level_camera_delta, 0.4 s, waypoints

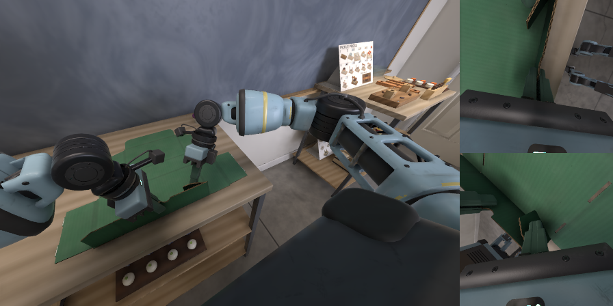R -109 379 282, -27 86 -43, 18 48 86, 0. L -186 377 200, 22 97 14, 49 1 -87, 3. Base. Camera 430, 0 68 74, 100 0 0

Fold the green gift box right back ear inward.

R506464553489519498500 L500502500499500499498 B500500500
